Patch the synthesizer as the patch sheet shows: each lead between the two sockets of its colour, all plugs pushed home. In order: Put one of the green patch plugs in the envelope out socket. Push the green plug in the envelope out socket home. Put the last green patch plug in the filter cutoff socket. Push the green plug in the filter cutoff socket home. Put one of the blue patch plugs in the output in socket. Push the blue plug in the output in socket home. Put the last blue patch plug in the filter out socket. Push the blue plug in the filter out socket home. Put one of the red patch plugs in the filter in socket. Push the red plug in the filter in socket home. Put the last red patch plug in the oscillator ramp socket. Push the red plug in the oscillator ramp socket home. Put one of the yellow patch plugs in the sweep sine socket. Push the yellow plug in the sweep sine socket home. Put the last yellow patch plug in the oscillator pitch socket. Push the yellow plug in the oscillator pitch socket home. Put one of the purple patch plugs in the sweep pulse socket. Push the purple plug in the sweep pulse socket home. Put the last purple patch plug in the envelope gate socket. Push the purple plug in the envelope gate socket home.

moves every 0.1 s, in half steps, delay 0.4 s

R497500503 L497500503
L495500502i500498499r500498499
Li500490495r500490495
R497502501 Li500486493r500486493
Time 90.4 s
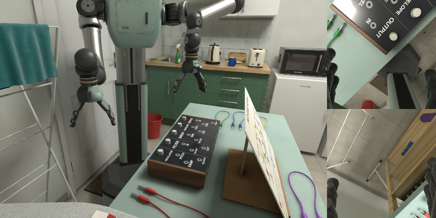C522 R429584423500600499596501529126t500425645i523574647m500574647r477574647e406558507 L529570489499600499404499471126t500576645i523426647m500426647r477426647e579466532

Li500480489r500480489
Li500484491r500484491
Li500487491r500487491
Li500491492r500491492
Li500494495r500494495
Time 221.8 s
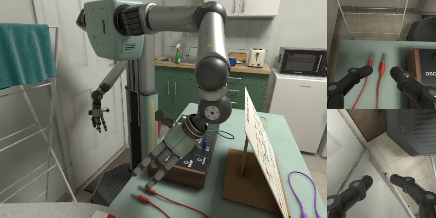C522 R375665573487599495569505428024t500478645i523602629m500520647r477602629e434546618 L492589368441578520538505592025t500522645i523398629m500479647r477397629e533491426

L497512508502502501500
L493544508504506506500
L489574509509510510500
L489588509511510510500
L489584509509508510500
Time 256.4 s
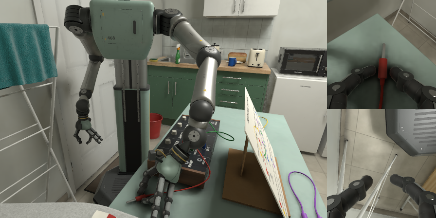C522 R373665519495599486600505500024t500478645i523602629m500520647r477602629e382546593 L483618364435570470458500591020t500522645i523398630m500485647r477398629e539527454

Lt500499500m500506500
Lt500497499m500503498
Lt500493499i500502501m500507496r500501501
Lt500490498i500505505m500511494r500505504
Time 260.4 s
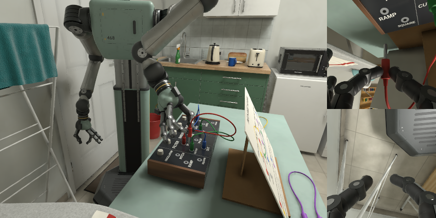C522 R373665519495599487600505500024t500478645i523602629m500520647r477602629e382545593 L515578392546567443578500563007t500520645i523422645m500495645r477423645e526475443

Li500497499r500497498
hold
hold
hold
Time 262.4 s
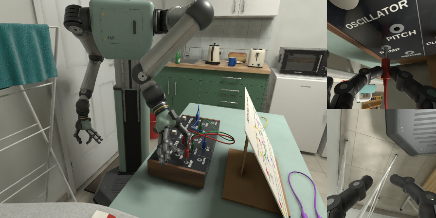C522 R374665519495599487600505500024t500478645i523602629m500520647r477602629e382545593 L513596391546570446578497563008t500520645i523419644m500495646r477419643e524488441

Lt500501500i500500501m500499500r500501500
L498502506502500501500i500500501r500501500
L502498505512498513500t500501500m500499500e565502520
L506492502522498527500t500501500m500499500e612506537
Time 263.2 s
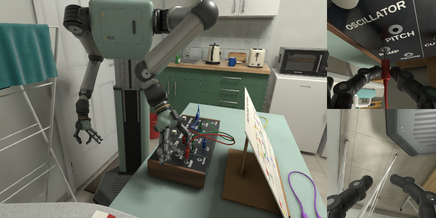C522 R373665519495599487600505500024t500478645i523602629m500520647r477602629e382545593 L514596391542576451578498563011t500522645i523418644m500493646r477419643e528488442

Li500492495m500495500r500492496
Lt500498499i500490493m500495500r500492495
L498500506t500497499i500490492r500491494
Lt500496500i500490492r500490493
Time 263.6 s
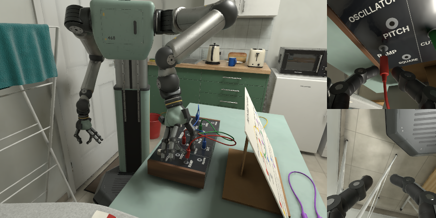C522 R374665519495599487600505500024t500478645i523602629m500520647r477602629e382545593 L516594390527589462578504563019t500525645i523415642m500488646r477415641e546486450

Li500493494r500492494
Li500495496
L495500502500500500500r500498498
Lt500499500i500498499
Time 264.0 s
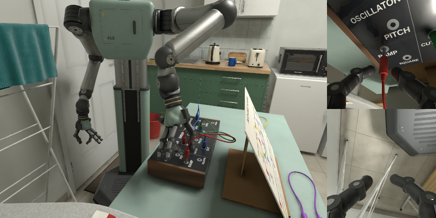C522 R373665519495599487600505500024t500478645i523602629m500520647r477602629e382545593 L515594391526589463578503563023t500523645i523404635m500483646r477405635e546486450

Lt500498500r500499499
L498498506t500495500m500503501r500499499
L500494506t500494500m500504501
Lt500494500m500504500
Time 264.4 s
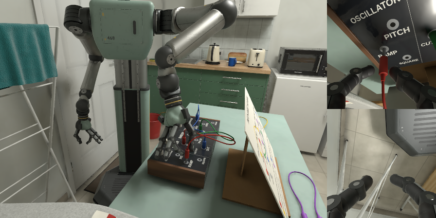C522 R373665519495599487600505500024t500478645i523602629m500520647r477602629e382545593 L515594390526589463578503563021t500521645i523398630m500482646r477399630e546486450

L497496503t500494500m500506500
Lt500494500m500506500
Lt500496498m500507497
Lt500485492i500502502m500524487r500504504
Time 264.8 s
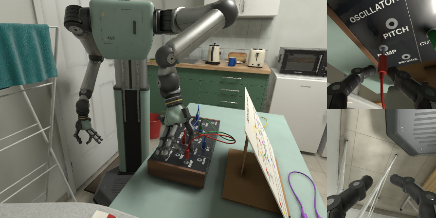C522 R374665519495599487600505500024t500478645i523602629m500520647r477602629e382545593 L516593391526589463578503563014t500517645i523397629m500485647r477398629e547486450

Lt500474485i500505505m500539474r500506505
Lt500470481i500506505m500543469r500506505
Lt500470482i500507506r500506505
Li500506505r500506505
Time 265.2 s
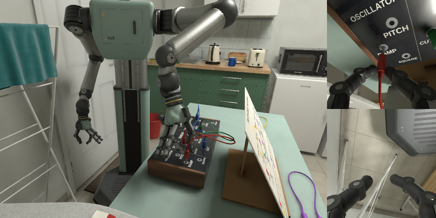C522 R373665519495599487600505500024t500478645i523602629m500520647r477602629e382545593 L516593391526589463578503563010t500514646i523397629m500487647r477398629e547485450

Li500506505r500507505
Lt500472483i500506504
L496502505
L494506506i500503502r500505503
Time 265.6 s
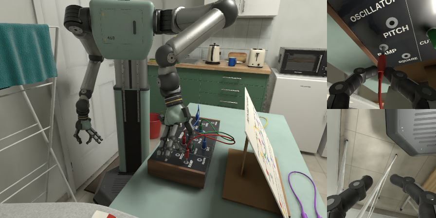C522 R373665519495599487600505500024t500478645i523602629m500520647r477602629e382545593 L516593391526589463578503563007t500512644i523404635m500488646r477404635e547485450

L492508506i500504503r500506503
L494510504
L496512505i500502501m500543469r500505502
L496516505i500499499r500505502
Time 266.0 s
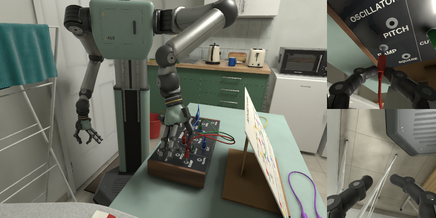C522 R374665519495599487600505500024t500478645i523602629m500520647r477602629e382545593 L515593391526589463578504563007t500512644i523411640m500488646r477411639e547486450

L496520505r500505502
L496522505
L495526507
L495530507
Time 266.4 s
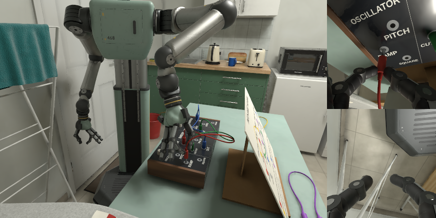C522 R373665519495599486600505500024t500478645i523602629m500520647r477602629e382545593 L515594391527589462578504563006t500512644i523414642m500488646r477418643e546486450

L495532507
L494526504
L494532506
L494534506
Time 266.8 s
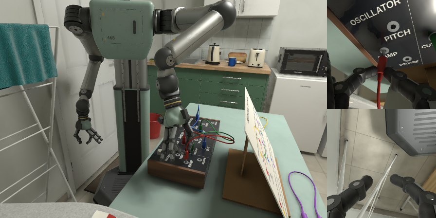C522 R373665519495599486600505500024t500478645i523602629m500520647r477602629e382546593 L515595391527588462578504563006t500512643i523416643m500488646r477421644e546487450

L494536506
L494534504
L494522506
Lt500471483m500541471r500501501
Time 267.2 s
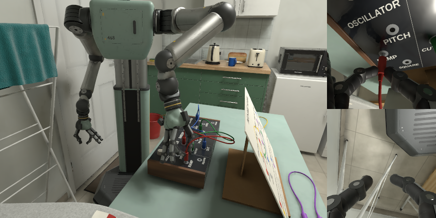C522 R373665519495599486600505500024t500478645i523602629m500520647r477602629e382546593 L515597391527588461577504563006t500512643i523416643m500489645r477422644e546489450

hold
hold
L492512506t500482491i500497498m500528485
L491504507t500497499i500499500m500505499r500500499
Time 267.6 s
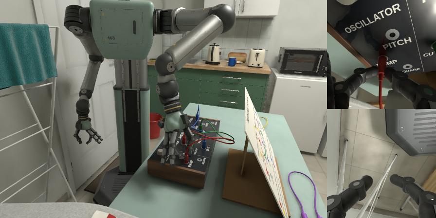C522 R373665519495599486600505500024t500478645i523602629m500520647r477602629e382546593 L515599391527588461577504563006t500513643i523416643m500489645r477422644e545490449

L491504507t500501500m500500501
L493504508m500499500
Lt500500499r500499500
Li500501501m500499499
Lt500504500i500497498m500495500r500495498
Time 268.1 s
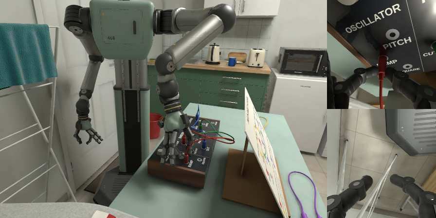C522 R374665519495599487600505500024t500478645i523602629m500520647r477602629e382546593 L515599391527589462578504563008t500514644i523416643m500488646r477423645e545490449

Lt500506501i500490494m500494501r500488494
Lt500508501i500489492m500494501r500486492
L497500503t500504501i500491494r500487492
Li500489491r500487491
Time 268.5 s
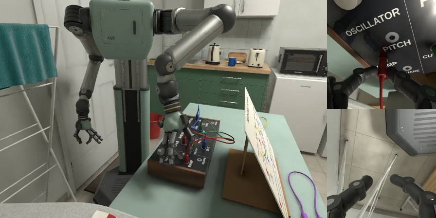C522 R373665519495599487600505500024t500478645i523602629m500520647r477602629e382545593 L515599392526589463578503563011t500516644i523415643m500487646r477421645e545490449

Li500490492m500498500r500490493
Li500493494m500499500r500493494
Li500493494r500497497
Li500496496r500498498
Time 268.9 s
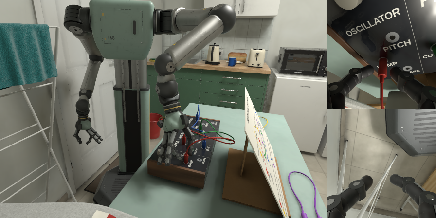C522 R373665519495599487600505500024t500478645i523602629m500520647r477602629e382545593 L515599391526589463578503563023t500522645i523408638m500481646r477407637e545490449

Lr500496496
Li500496496r500496496
Li500496496
L495492507i500493494r500496496
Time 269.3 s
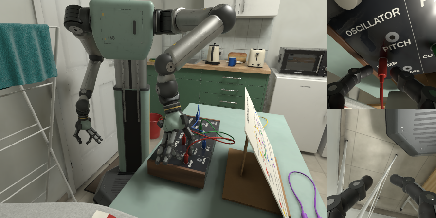C522 R373665519495599487600505500024t500478645i523602629m500520647r477602629e382545593 L515599391526589463578503563024t500522645i523402633m500480646r477401632e545490449

L492478512i500496496r500496496
L485460520i500496496e505478504
L476446528
L472434531i500496496
L474422531i500496496
L478414526
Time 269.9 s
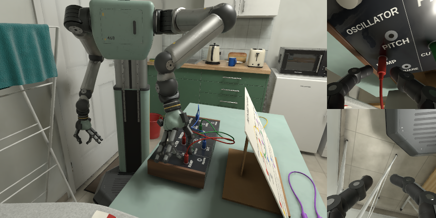C522 R374665519495599487600505500024t500478645i523602629m500520647r477602629e382545593 L514597392526589462578504563024t500522645i523399631m500480646r477401632e546489450

L483408519e509440518
L486406516e501422522
L487404514i500496496e496420524
L488428511e501444522
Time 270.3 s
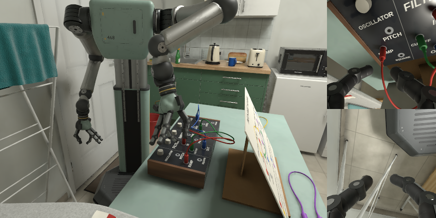C522 R373665519495599487600505500024t500478645i523602629m500520647r477602629e382545593 L510583398526589462578504563024t500522645i523401632m500480646r477401632e546480451

L494466506
Li500496496
hold
hold
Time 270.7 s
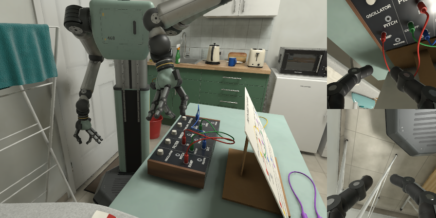C522 R374665519495599487600505500024t500478645i523602629m500520647r477602629e382545593 L507563401526589462578504562024t500522645i523401633m500480646r477401632e545463455

L494500504i500496496
hold
L492498506
hold
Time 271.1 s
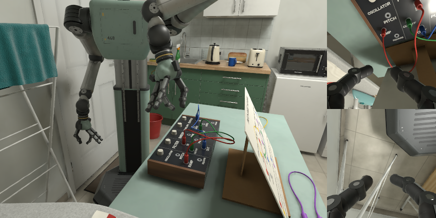C522 R374665519495599487600505500024t500478645i523602629m500520647r477602629e382545593 L507558401526589463578503563024t500522645i523402633m500480646r477401632e544459456

Li500496496
hold
hold
Li500493494 B498501504
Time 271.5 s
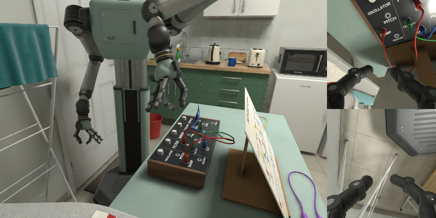C522 R373665519495599487600505500024t500478645i523602629m500520647r477602629e382545593 L507558402526589463578503563024t500522645i523402633m500480646r477401632e544459456

B492504514
L496500505i500496496 B484508529
B475512545
B469515556
Li500497497 B463516566
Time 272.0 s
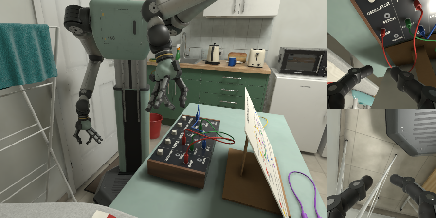C522 R374665519495599487600505501024t500478645i523602629m500520647r477602629e382545593 L508558402527589463577503563024t500522645i523400632m500480646r477401632e544459456

Li500496496 B460517570
Li500496496 B460518571
Li500496496 B464517566
L492502497500500500500i500496496 B467516560
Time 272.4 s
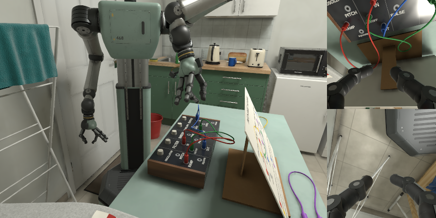C522 R384665521497599486599505515024t500478645i523602629m500520647r477602629e381545595 L533558425532589467567503574024t500522645i523401633m500480646r477401632e559459479

Li500496496 B473513550
B480510538
B489506521
hold
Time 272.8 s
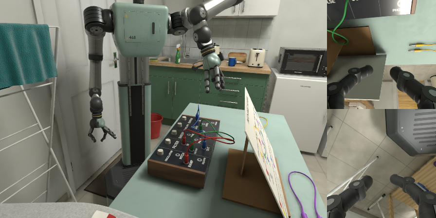C522 R396665526500599485593505535024t500478645i523602629m500520647r477602629e378545598 L561558463538589474551504586024t500522645i523401632m500480646r477401632e575459522

Li500496496
hold
hold
hold
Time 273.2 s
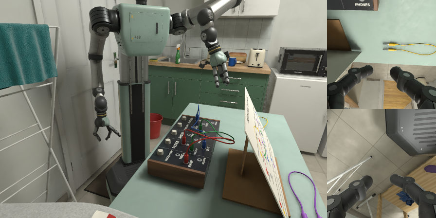C522 R401665529501599485590505544024t500478645i523602629m500520647r477602629e376546599 L572558483540589477542504590024t500522645i523401633m500480646r477401632e581459546

Li500496496
hold
hold
hold
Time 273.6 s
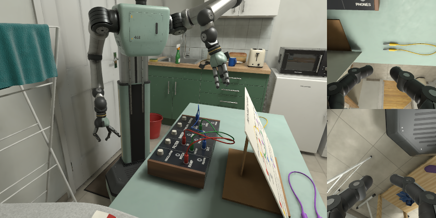C522 R401665529501599486590505544024t500478645i523602629m500520647r477602629e376545599 L572558482540589478542504591024t500522645i523402633m500480646r477401632e582459547

Li500496496
R497502501 L504506506500494506500
L526524511500482525500
L543538515500472542500
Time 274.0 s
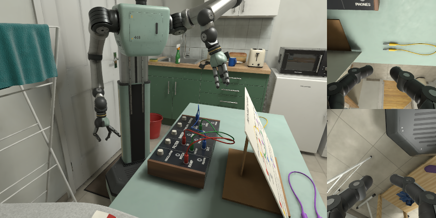C522 R401665529501599486590505544024t500478645i523602629m500520647r477602629e376545600 L572558482540589478542504591024t500522645i523402633m500480646r477401632e582459547

L551544518496470547500i500496496
L549544517494472547500
L545544518491472545500
L543542517487472544500
